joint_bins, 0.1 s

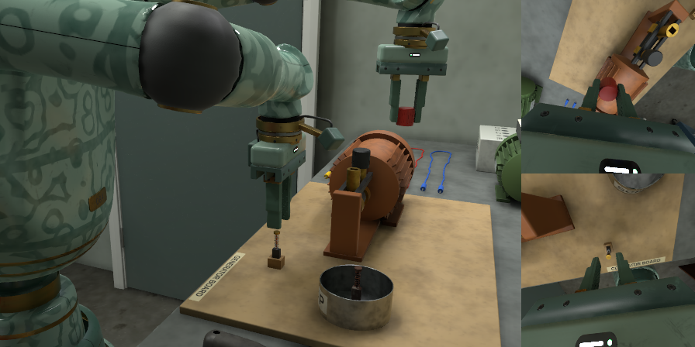R joints 92 12 -98 96 -128 97 -110, 441 5 97, 1 1 -100, -25 -97 -1, 29. L joints 114 17 -119 49 148 -99 150, 644 209 223, -1 0 -100, -100 -7 1, 29. Torso joints 294. Base. Camera 507 -704 383, -13 95 -29, 99 14 1

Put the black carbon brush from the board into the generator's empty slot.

126 128 127 128 127 127 129 66 128 128 128 128 128 128 128 0 128 128 128 128
